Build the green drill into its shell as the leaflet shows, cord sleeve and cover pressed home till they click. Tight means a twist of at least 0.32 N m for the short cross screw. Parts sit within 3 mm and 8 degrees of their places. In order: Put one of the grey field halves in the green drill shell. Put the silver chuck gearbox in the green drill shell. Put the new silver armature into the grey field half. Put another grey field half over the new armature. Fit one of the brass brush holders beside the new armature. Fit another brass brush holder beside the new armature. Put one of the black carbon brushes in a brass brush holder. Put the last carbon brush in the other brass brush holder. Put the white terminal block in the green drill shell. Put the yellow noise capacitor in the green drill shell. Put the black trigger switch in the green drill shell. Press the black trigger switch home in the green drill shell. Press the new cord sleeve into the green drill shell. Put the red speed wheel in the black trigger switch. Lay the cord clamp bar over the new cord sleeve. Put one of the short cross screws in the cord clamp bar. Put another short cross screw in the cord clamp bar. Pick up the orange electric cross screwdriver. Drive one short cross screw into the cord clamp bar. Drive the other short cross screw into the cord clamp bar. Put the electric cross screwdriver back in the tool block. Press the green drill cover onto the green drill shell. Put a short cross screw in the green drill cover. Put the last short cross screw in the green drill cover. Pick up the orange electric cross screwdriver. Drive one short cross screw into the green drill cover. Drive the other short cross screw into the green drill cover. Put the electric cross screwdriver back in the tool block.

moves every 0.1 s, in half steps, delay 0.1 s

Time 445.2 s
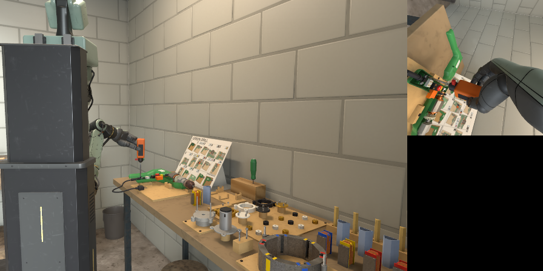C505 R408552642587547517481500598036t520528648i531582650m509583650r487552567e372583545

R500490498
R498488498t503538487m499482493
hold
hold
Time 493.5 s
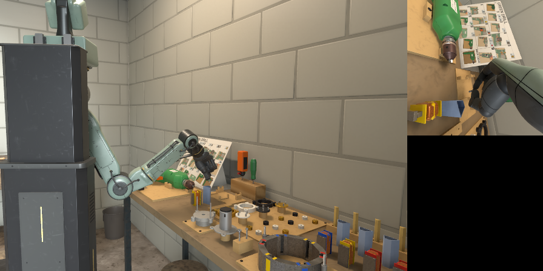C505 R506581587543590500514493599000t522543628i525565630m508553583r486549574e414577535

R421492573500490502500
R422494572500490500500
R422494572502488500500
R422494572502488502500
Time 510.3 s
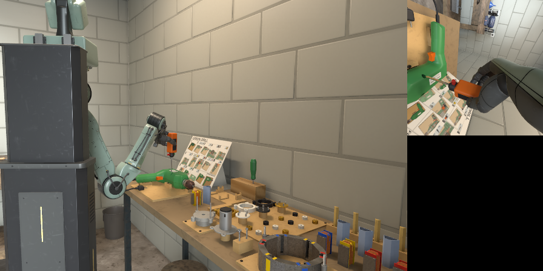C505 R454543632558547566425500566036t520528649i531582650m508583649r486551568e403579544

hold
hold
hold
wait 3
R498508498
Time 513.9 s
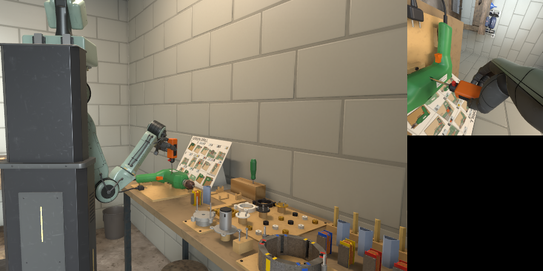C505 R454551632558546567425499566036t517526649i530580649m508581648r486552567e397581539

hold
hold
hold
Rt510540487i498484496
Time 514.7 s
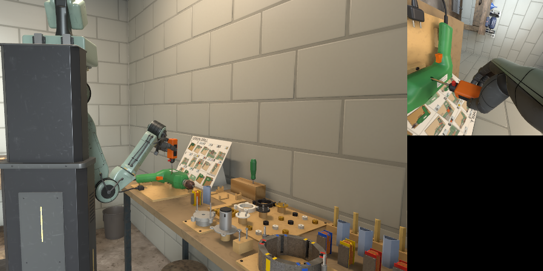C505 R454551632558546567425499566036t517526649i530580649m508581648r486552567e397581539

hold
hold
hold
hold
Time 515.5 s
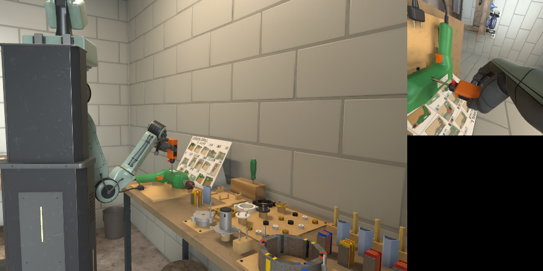C505 R455552632558546567425499566036t518526649i530580649m508581649r486552567e397581539

Rt510540486m499485495
hold
hold
hold
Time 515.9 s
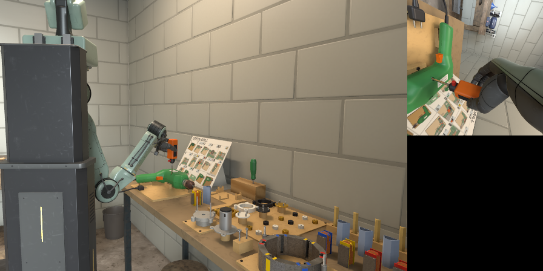C505 R455552632558546567425499566036t518526649i530580649m507581649r486552567e397581539

hold
hold
hold
hold
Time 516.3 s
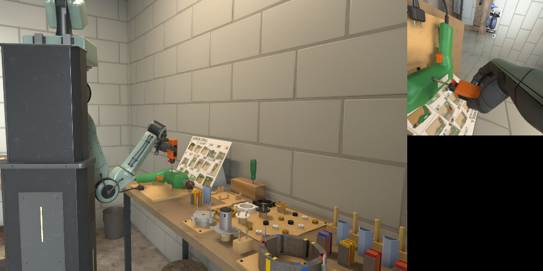C505 R455552632558546567425500566036t518526649i530580649m507581649r486552567e397581539

hold
hold
hold
hold
Rt512541486m500486496
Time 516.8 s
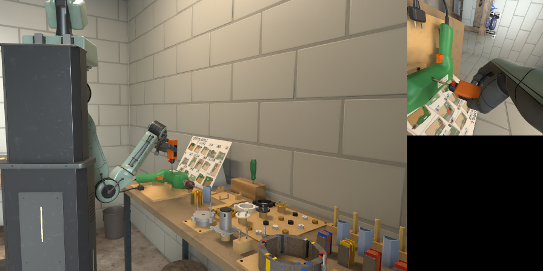C505 R454552632557546568424500565036t517525649i530580649m507581648r486552567e397581539

hold
hold
R504504501
R504500501498500500500
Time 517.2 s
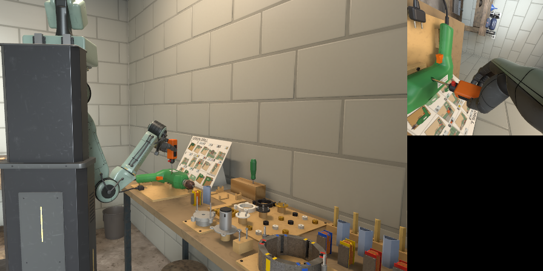C505 R454552632557546568424500565036t518526649i530580649m508581648r486552567e397581539

R504496501500496500500
R504494499500494502500
R502494498500492500500
R502494498502490500500
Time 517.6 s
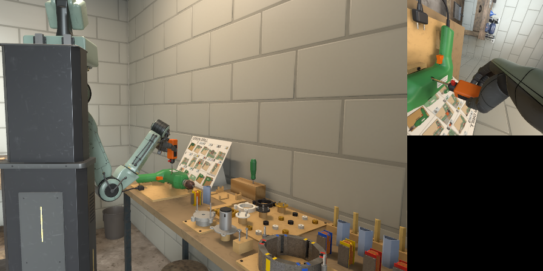C505 R455551632553547571420500560036t520526649i530581649m508582649r486552567e400580540

R500494498502490500500
R500492500502492500500
R498488500t507539486i497481494m499484494
R496482499
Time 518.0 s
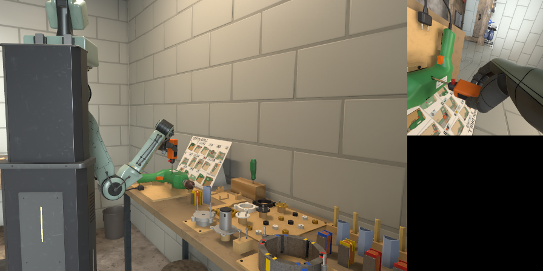C505 R455551632547547574416501554036t522528649i531582650m509582650r486552567e403579541

R496472499
R496468497
R498458500
R499452504t504538487
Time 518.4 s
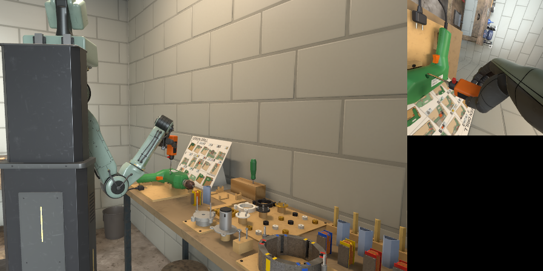C505 R455545632548547574416500554035t525528648i530583650m508581650r486552567e406578543

R497464522500504500500
R493482542500506500500t499537487i499478493
R491494562502508500500
R489498573502510500500t498537487
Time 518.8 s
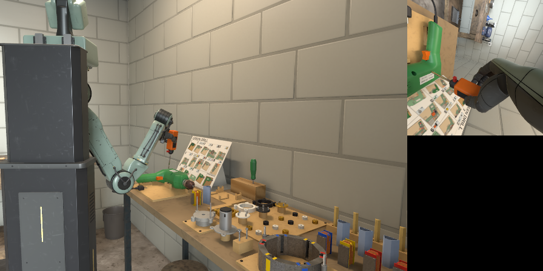C505 R454539638550547573418500557035t526528648i530584650m508581650r486552567e410575548

R490498580500510500500
R490498578500510500500
R489498573502510498500
R490498567502510498500t498537487i498479494
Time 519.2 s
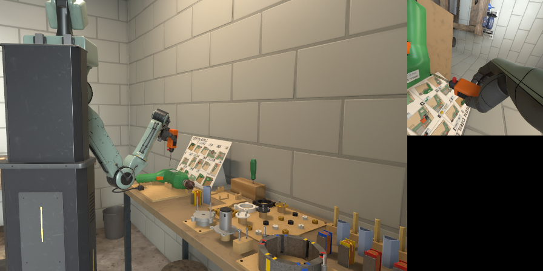C505 R452539656555547568422500563035t525528648i530583650m508581650r486552567e408573557

R493504545
R496512522
R499510504
R500502498
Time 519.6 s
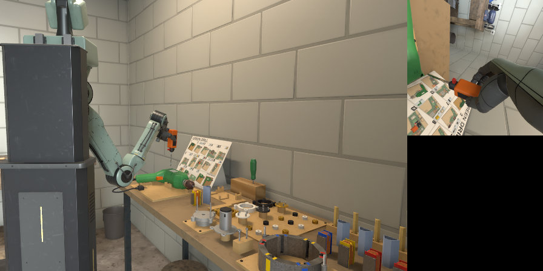C505 R451541664558547567425500566035t522528648i531583650m508583650r486552567e406572562

hold
Rt499536488
R500498500500502500500
hold
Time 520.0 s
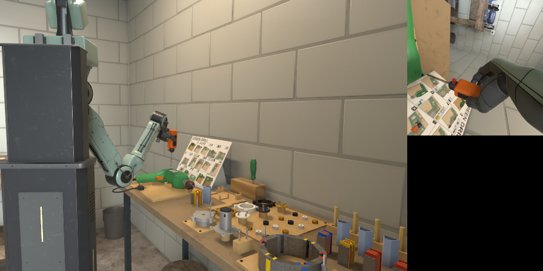C505 R451541664558547567425500566035t521528648i531583650m508583650r486552567e406572562

hold
hold
hold
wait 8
R500506500
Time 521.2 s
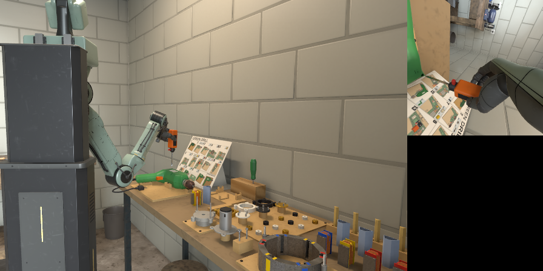C505 R451541664558547566425500566036t520528648i531582650m508583650r486552567e406572562

R500516500
R500522502
R500524502
R500522500
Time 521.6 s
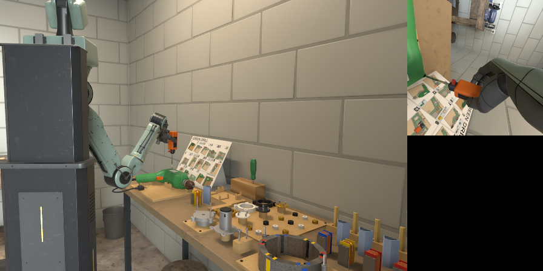C505 R452544665559547566425500566036t520528648i531582650m508583650r486552567e405573560

R500514500
R498508498
R498510498
hold
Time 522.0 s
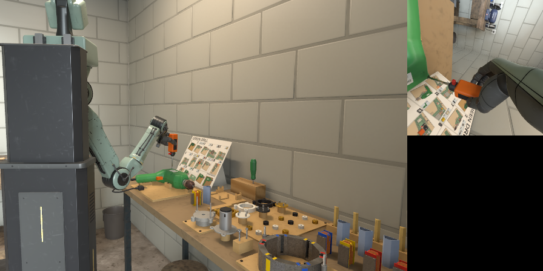C505 R452547665559546567425499566036t519528648i531582650m508583650r486552567e403574558

hold
hold
Rt504537487i498481494m499482493
hold
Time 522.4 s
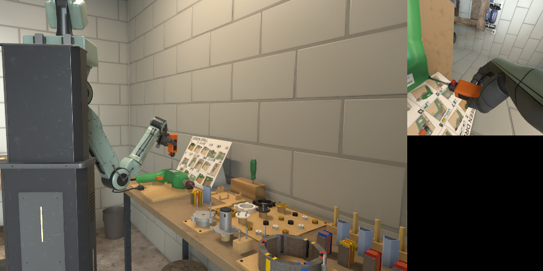C505 R451548665558546567425499566036t518528648i530582650m508583650r486552567e403574558

hold
hold
hold
hold
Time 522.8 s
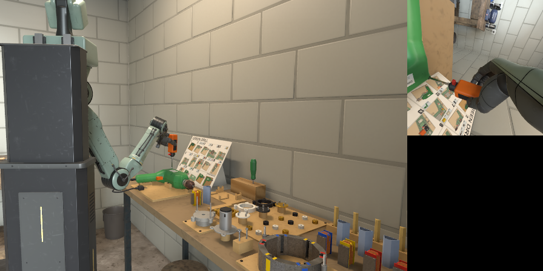C505 R451548665558546567425499566035t519528648i530582650m508583650r486552567e403574558

hold
hold
hold
hold
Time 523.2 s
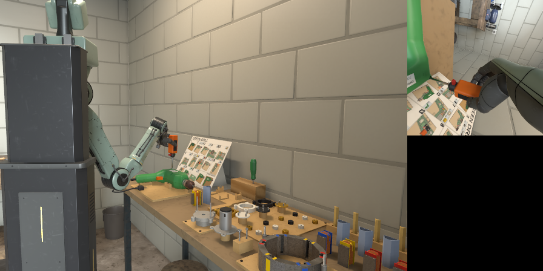C505 R452548665558547566425500566036t519528648i531582650m508583650r486552567e403574558

hold
R500502500
R500506500
R498508500
R498506498
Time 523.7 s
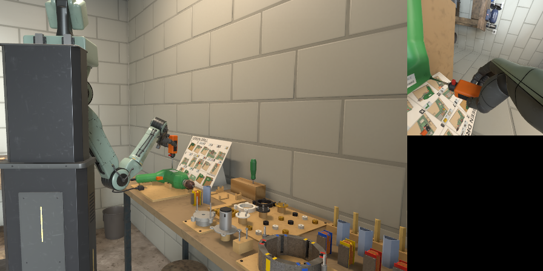C505 R452549665559547566425500566036t519528648i531582650m508583650r486552567e403575558

hold
R500500500
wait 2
R498502498
R498506498
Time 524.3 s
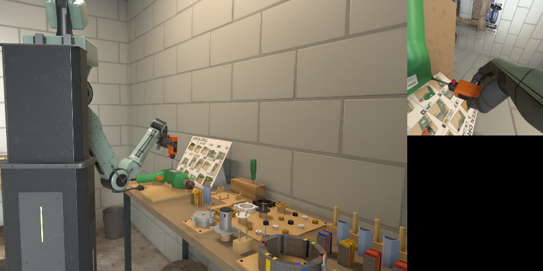C505 R452550665559547566425500566036t519528648i531582650m508583650r486552567e402575557

R500510500
R500516500
R500520500
R502520500
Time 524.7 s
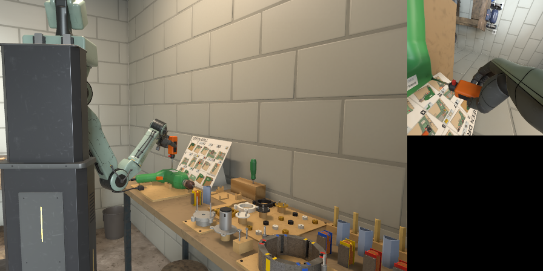C505 R451551665559546567425499566035t518528648i530582649m508583650r486552567e402575556

Rt506537488i498482495
R504520501
hold
hold
